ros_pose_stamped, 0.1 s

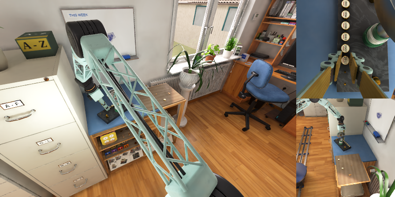R 964 33 59, 5 -29 -96, -98 -18 0, 22. Base. Camera 53 164 817, 66 -42 -62, -54 -84 0
pose: {position: {x: 0.9636, y: 0.0325, z: 0.0587}, orientation: {x: 0.759, y: -0.635, z: 0.113, w: 0.094}}
gripper: {position: 0.0220}
base: {forward: 0.0000, left: 0.0000, turn_left: 0.000}

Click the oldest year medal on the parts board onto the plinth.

pose: {position: {x: 0.9627, y: 0.0330, z: 0.0587}, orientation: {x: 0.759, y: -0.635, z: 0.113, w: 0.094}}
gripper: {position: 0.0370}
